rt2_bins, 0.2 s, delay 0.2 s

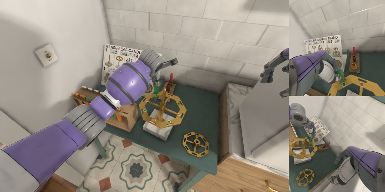R 439 -300 1172, -1 0 -100, 97 25 -1, 41, tips 15 19 124, 24 75 125, 6 75 125, -10 40 66. L 633 25 982, 7 -24 -97, -93 -37 2, 7, tips 15 -36 124, 23 -58 125, 6 -58 125, -10 -43 56. Base. Camera 123 12 1400, 70 10 -71, 14 -99 0

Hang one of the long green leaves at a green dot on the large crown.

0 128 128 128 128 128 128 146 128 128 128 128 128 128 128 128 128 128 128 128 128 128 115 128 128 128 255 128 128 128 128 128 128 128 128 128 128 128 128 128 128 128
